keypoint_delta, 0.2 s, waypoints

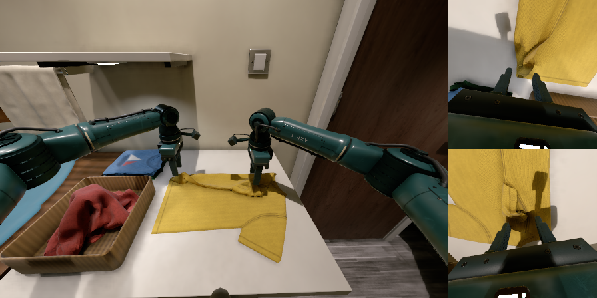R 110 361 409, 0 100 0, -3 0 100, 52. L -180 361 449, 0 100 -1, 1 -1 -100, 43. Base. Head -1 31. Camera 427, 0 52 85, 100 0 0

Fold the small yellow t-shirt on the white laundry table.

R500501502500499496500501496 L501502500500500500500500500 B500500500
